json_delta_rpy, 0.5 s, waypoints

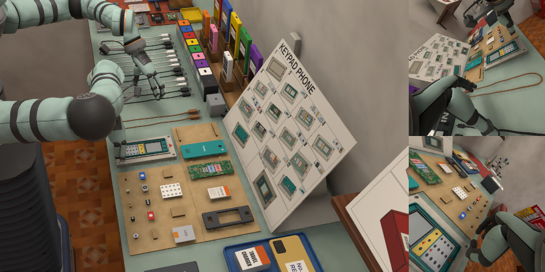R 439 -193 45, 0 2 -100, -1 -100 -2, 7, tips 15 26 90, 15 54 92, 5 36 62. L 546 36 72, 0 0 -100, -57 82 0, 81, tips 13 10 103, 18 -89 104, 3 -90 105. Base. Camera 396 -1106 922, 21 71 -67, 97 -25 4

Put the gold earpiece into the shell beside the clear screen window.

{"right": {"position": {"x": -4.6, "y": -134.1, "z": -6.6}, "rotation": {"roll": -3.2, "pitch": 0.3, "yaw": -1.9}, "thumb": {"thumb_x": 0.0, "thumb_y": -0.4, "thumb_z": 0.0}, "index": {"index_x": -0.1, "index_y": 0.2, "index_z": 0.0}, "middle": {"middle_x": 0.0, "middle_y": 0.1, "middle_z": -0.5}}, "left": {"position": {"x": 0.0, "y": -0.8, "z": 0.0}}, "base": {"forward": 0.0, "left": -0.1, "turn_left": 0.0}}
